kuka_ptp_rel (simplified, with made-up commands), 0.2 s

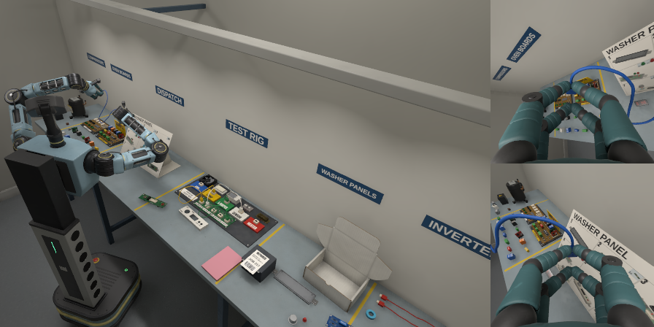R joints 79 39 -56 119 56 -79 134, 535 -42 326, 72 40 -57, 48 -87 -1, 0, tips 18 -8 130, 19 8 131, -19 4 130, -19 -5 130. L joints 140 39 -104 99 83 -78 102, 570 162 453, 79 8 -61, -43 -65 -63, 0, tips 18 7 132, 19 -10 132, -19 -5 130, -19 4 130. Torso joints 707. Base. Camera -917 -1193 1219, 80 21 -57, 29 -96 5

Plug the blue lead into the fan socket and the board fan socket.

R: PTP_REL {A1 1.63, A2 1.96, A3 2.65, A4 -2.28, A5 2.93, A6 -1.15, A7 -2.96}
R: GRIP(0.0)
L: PTP_REL {A1 -1.65, A2 1.86, A3 0.91, A4 1.81, A5 -0.95, A6 1.94, A7 10.44}
L: GRIP(0.2)
